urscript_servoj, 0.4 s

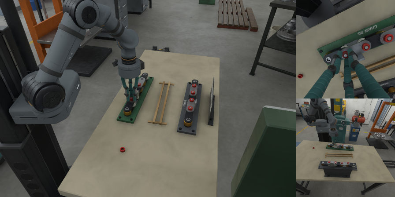R joints 60 -106 34 104 -12 49 28, 397 132 923, 0 0 -100, -8 100 0, 20. Torso joints 773. Base. Camera 488 -710 1581, -1 78 -62, 100 0 -1
servoj([1.0441, -1.8435, 0.5960, 1.8147, -0.2179, 0.8530, 0.4944])
rq_move(215)
set_torso([0.773])
set_base([0.000, 0.000, 0.0000])

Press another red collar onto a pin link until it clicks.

servoj([1.0434, -1.8428, 0.5941, 1.8132, -0.2192, 0.8560, 0.4938])
rq_move(183)
set_base([0.000, 0.000, -0.0001])
